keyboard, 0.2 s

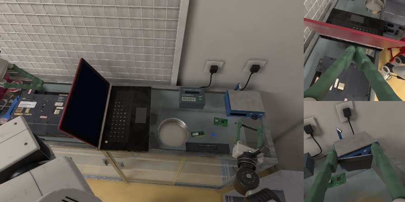R 407 761 347, 37 17 91, 92 5 -38, 69. L -457 606 464, 79 62 5, 5 1 -100, 0. Camera 1850, -1 85 53, 100 1 0

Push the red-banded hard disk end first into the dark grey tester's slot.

R> a15 r9 w9 i4 q6 l2 x1
